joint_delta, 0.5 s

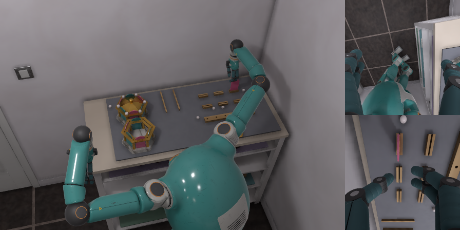R joints 97 109 -83 66 -72 92 6, 385 -672 153, 0 1 -100, -90 44 1, 28, tips 0 -23 146, 12 22 147, -12 22 147. L joints 124 101 -69 115 -58 111 4, 355 340 287, 0 1 -100, 73 -69 -1, 126, tips 0 75 145, 12 -74 147, -12 -74 147. Torso joints 435. Base. Camera -521 710 1682, 46 -46 -76, -69 -72 1

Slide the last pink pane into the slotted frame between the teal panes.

R554458411359509496438499t500500499i500500500m500500499 L500499500500500500500500 B500500500
